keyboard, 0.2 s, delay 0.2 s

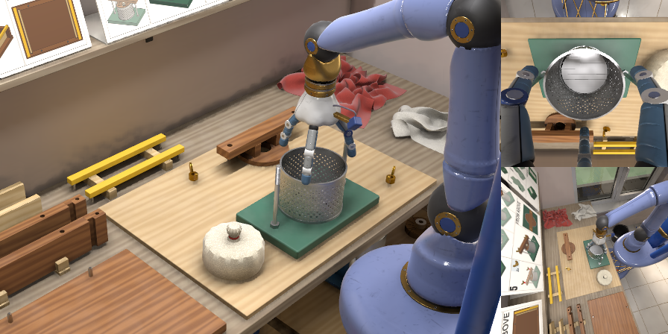R 157 863 1317, 0 100 0, -96 0 -27, 142, tips 0 -81 147, 70 40 147, -70 40 147. Base. Camera 1020, 2 56 83, 100 -3 0

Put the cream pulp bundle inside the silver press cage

> a13 r27 s14 e1 x27 thumb 0 5 0 index -6 -3 0 middle 6 -3 0
